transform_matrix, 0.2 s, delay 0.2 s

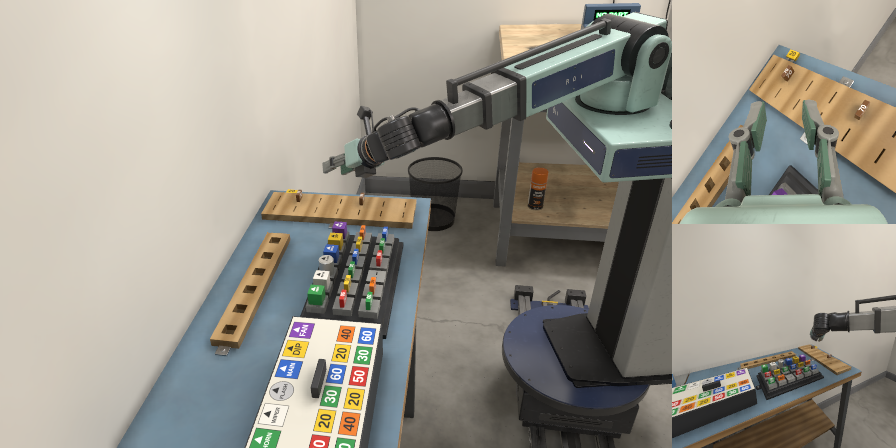R 704 76 978, 56 -61 -56, -83 -41 -37, 38. Base. Camera 709 1254 1588, 0 -84 -54, -100 3 -6
matrix: 0.004 -0.832 0.555 0.704 -0.675 -0.412 -0.612 0.076 0.738 -0.372 -0.563 0.978; gripper: 0.038
base: 0.000 0.000 0.000

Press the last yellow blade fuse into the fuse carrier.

matrix: -0.102 -0.958 0.269 0.765 -0.918 -0.014 -0.396 -0.009 0.383 -0.287 -0.878 0.969
